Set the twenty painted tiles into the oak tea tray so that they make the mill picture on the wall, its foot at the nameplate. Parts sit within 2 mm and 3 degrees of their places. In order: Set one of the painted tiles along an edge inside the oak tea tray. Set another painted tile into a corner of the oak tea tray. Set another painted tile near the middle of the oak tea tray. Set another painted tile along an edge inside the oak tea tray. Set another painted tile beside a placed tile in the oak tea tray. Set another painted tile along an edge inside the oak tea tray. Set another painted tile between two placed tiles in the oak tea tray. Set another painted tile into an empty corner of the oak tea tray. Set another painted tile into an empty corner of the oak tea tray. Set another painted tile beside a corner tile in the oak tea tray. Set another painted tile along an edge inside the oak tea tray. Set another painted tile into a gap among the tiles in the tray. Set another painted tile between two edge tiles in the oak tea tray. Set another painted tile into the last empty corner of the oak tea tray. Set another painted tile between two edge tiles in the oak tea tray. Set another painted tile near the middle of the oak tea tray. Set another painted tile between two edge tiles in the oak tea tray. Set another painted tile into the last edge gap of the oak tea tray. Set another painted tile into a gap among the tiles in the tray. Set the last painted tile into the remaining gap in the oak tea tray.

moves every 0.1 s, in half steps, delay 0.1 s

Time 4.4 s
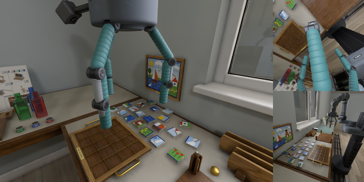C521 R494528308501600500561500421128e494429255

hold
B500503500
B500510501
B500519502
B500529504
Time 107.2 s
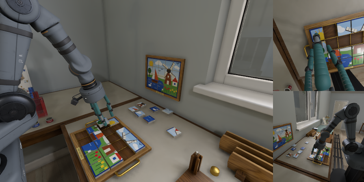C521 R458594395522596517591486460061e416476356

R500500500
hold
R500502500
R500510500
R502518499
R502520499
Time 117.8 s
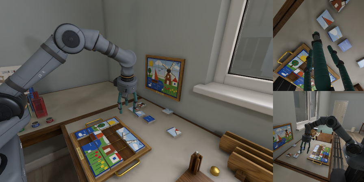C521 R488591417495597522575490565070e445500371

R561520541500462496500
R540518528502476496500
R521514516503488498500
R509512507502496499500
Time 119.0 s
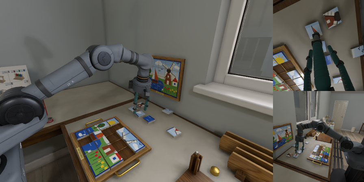C521 R502597427490598518552490585070e463514378

R502518496499502498487
R502508499
R500504500500500500500
R498500501
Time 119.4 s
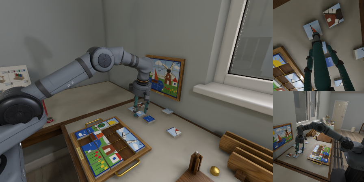C521 R502601426491598518553490584064e463516379

hold
hold
R501500502500500500495
hold
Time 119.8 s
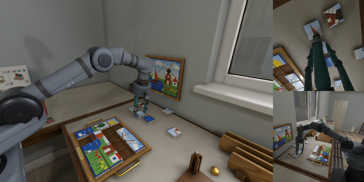C521 R502601426490598518553490584061e463516379

R500500500
hold
hold
R500480500
R499460498500502500500
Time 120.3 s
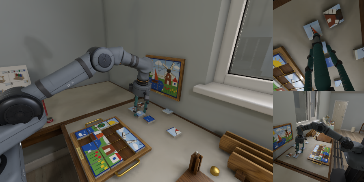C521 R502601427490598518553490584061e463516379

R497456495500512500500
R495464491501526502500e475480489
R492474486501544502500e462476487
R486480480500560500500
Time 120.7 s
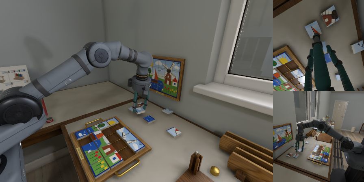C521 R502594426492598519559489580061e460511377

R484490472500574500500
R483494468500582500500
R484498465500584500500
R481500465500584500500
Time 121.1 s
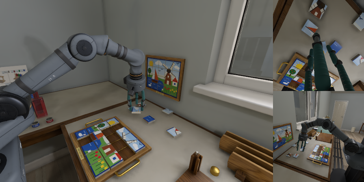C521 R499590420503597523592488537061e448504373

R479500461500586500500
R480498458500588500500e445486489
R479500457498586501500e448496491
R476500456498586501500
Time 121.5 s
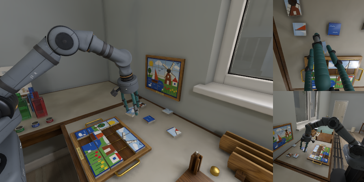C521 R495590413516597518598488482061e435499369

R475500457500586500500
R474500455499586498500
R471500455497586499500
R468500454497586499500
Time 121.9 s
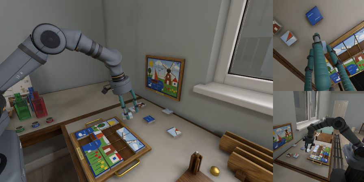C521 R489590402525597504561488422061e425498368

R466502455497588499500
R465504456499586498500
R467508459497580499500
R468510465498570501500e498514504
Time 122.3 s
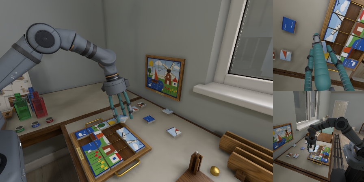C521 R482590393524596488502487401061e421498368

R477510477498552501500
R484510484500534500500
R493510492500518500500
R496510498
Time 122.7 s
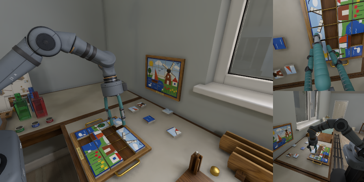C521 R477592387517596479465486407061e421500369

hold
hold
hold
R501508497
